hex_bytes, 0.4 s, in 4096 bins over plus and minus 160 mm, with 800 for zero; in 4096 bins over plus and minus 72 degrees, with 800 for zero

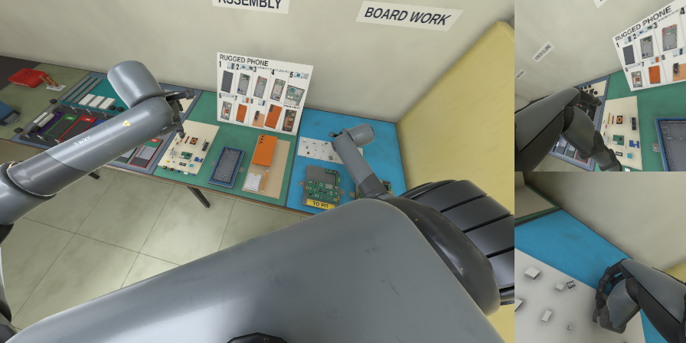R 395 671 507, 0 100 0, 41 1 91, 0, tips 17 34 108, 25 57 109, 6 44 75, -13 41 66. L -253 408 409, 0 100 0, 34 0 -94, 96, tips 17 13 122, 29 -106 123, 6 -107 125, -18 -107 121. Base. Camera 676, 0 88 48, 100 0 0

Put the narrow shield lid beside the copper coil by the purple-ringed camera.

8028007AF800800800FFF80382A7EE8007E57F58008017C88027FD7C0800800800800800800000800800800800800800800800800800800800800800800
